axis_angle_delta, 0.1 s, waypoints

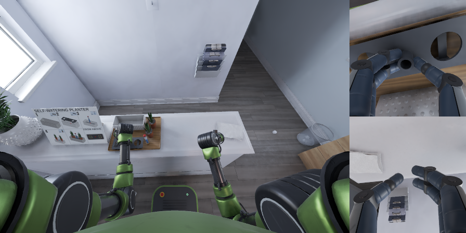R 446 -227 170, 50 0 -87, 0 100 0, 13, tips 0 -16 145, 12 15 146, -12 15 146. L 457 351 55, 0 0 -100, 29 96 0, 16, tips 0 16 145, 12 -18 146, -12 -17 146. Base. Head 0 56. Camera 103 0 910, 56 0 -83, 0 -100 0

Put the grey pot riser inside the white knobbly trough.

right position: 0.0 0.1 0.0; gripper: 1.4; thumb: 0.0 -0.1 0.0; index: 0.0 0.0 0.0; middle: 0.0 0.0 0.0
left position: 0.1 0.0 2.4; rotation: 0.12 -0.99 -0.09 0.4; gripper: 0.0; thumb: 0.0 -1.4 -0.6; index: 0.0 1.0 -0.4; middle: 0.0 1.0 -0.4
base: 0.0 0.0 0.0
head: -0.1 0.0
